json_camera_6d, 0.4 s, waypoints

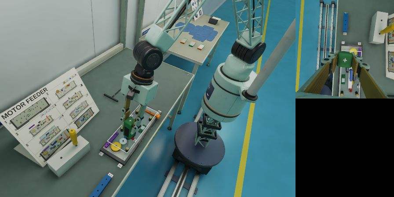R -82 123 829, -24 82 52, -82 -46 33, 41. Base. Camera 1705, 13 -72 -68
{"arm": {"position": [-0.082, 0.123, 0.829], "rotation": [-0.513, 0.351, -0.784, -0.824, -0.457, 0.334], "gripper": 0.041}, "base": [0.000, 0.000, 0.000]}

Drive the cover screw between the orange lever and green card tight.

{"arm": {"position": [-0.005, 0.029, 0.930], "rotation": [-0.522, 0.347, -0.780, -0.818, -0.462, 0.342], "gripper": 0.030}, "base": [0.000, 0.000, 0.000]}
